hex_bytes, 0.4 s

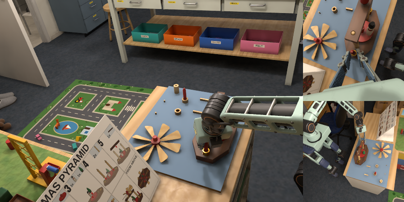R 86 696 653, -5 89 46, 99 0 11, 24. Camera 788, -9 60 80, 99 14 0

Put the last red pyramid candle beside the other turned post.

859801756800800800D3F
